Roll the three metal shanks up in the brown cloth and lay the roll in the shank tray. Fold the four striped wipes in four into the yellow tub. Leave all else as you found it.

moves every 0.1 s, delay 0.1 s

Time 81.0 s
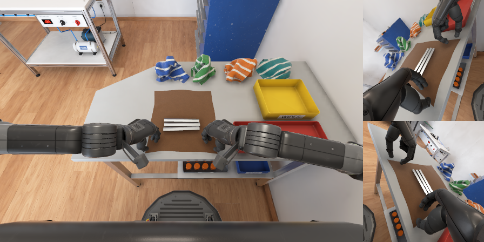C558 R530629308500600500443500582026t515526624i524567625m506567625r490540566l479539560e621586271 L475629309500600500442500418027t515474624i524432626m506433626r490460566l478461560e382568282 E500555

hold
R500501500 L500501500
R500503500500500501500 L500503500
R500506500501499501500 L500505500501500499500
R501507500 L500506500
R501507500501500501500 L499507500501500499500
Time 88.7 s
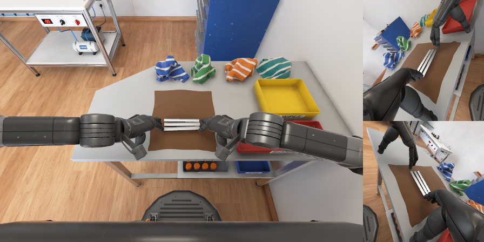C558 R529626310498600496443502582096t515488623i521604625m504606626r487605622l473600605e621584272 L475626311502600496442498418096t515512623i521394624m504394625r487393622l472397603e382565283 E500555

R500500500500499500500t500515501i500488500m500489500r500488500l500488503 Li500514500m500513500r500512500l500508504
R499501500500498500500t500510500i500490500m500489500r500489500l500490502 L502501500500502500500t500489500i500511500m500512500r500512500l500510504
R499501500500498499500t500509500i500490500m500489500r500489500l500490501 L502501500500502500500t500488500i500512500m500512500r500512500l500511502
R499501500501498499500t500512500i500489500m500488500r500488500l500494500 L502501500501502501500t500487500i500513500m500512500r500512500l500512501
R499500500501498499500t500511500i500490500m500488500r500488500l500496500 L502501500501502501500t500490500i500505500m500512500r500512500l500511500
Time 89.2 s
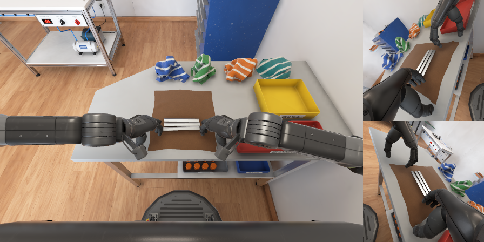C558 R529627310499600496441503581062t515509625i521585626m504588626r487586622l473582609e621584272 L476627311501600496440498420057t515488624i521419625m504414625r487414622l472415610e383565283 E500555

R499501500501498500500t500503500i500499500r500495500l499500500 L502501499501502500500t500498500i500505500m500506500r500505500l500503500
R499501500500497500500t500507499i500495499m500497499r500495500l500497500 L502501499500503500500t500498500m500505500r500505500l500503500
R499501500500497499500t500500499i500496500m500497500 L502501499500503501500i500502500m500501500r500504500
R499501500501497499500t500505499i500496499m500497499 L503501500501502501500t501486497i500507499m500504499
R498502500t501517497i500490499m500492499 L503501500501502501500t500497500i500502500m500501500
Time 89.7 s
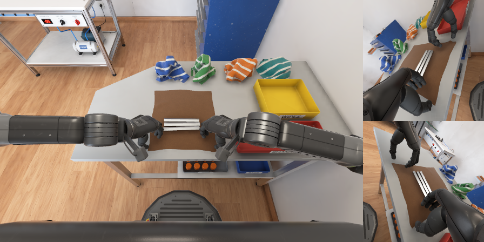C558 R529627310500600497438502578043t515519624i521575625m504577625r488576622l473577609e620584273 L477628311500600497437498423041t515481624i521425625m504424625r487424622l472423609e383565284 E500555

R499502500501498500500t500501500i500499500m500499500 L502501500501502500500t501487498i500507499m500505500
R499501500500498500500t501510498i500494499m500497499 L502501500500503500500t499507502i500497501m500500501
R499500500500498499500t499491502i500504501m500502501 L502501500
R499500500501498499500 L502501500501502501500t499509501
R499500500501498500500 Li500498500
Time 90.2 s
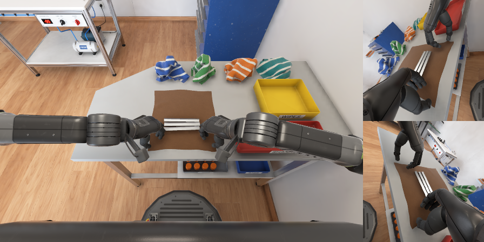C558 R528628310501600498435502576033t515525624i521572625m504574625r488575622l473577609e620584273 L478628311499600498434498425038t515479625i521427626m504426625r487425622l472423609e384565285 E500555

L501500499500501500500
R500500499500499500500 L501499499500501500500
L501499500
hold
hold
L500500500
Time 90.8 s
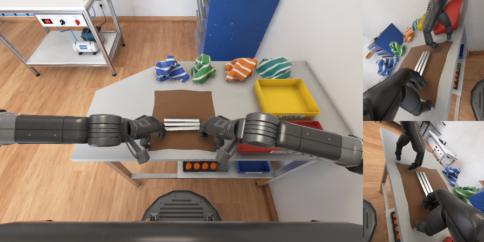C558 R528629310501600499433502575040t514520625i521574626m504575626r488575622l473577609e620584273 L479629311499600499433498426040t515481624i521426626m504426626r487425622l472423609e385566286 E500555

R499501500 L500501500
R499503500 L500503499
R500505500 L500505499
R500506500 L500506499
R500507499 L500507500
R500507499 L500507500
